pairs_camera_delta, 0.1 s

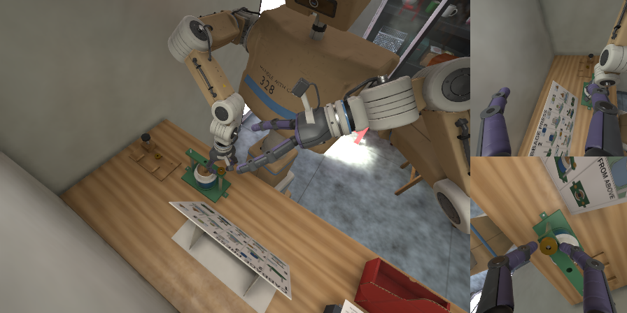R -54 50 853, -9 57 81, -95 20 -25, 36, tips 0 -27 146, 0 26 147. L 33 -23 446, -86 24 45, 23 -59 77, 126, tips 0 75 146, 0 -74 147. Base. Camera 902, 9 -59 -81

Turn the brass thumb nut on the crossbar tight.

R: position x=+0 y=+1 z=-1 rotation rx=+0.0 ry=+0.4 rz=+0.6 grip=-10 thumb thumb_x=+0 thumb_y=+4 thumb_z=+1 index index_x=+0 index_y=-6 index_z=+0 | L: position x=+0 y=+0 z=+0 rotation rx=-0.1 ry=+0.0 rz=+0.0 | base forward=+0 left=+0 turn_left=+0.0
